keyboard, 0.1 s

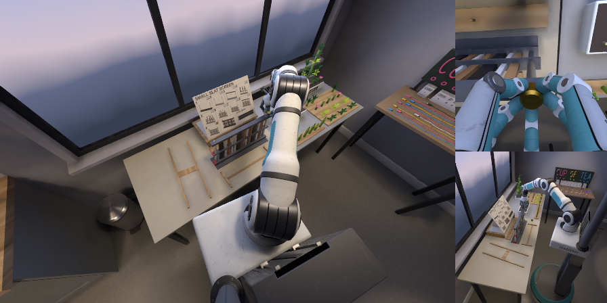R 259 763 794, 0 100 0, 92 0 -40, 23, tips 0 -20 146, 20 -4 146, 16 13 145, -10 15 145, -19 -1 146. Base. Camera 1015, 0 83 55, 100 0 0

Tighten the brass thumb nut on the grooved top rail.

> x13 thumb -1 -5 2 index 5 -3 3 middle 5 2 2 ring -2 5 2 little -6 2 3
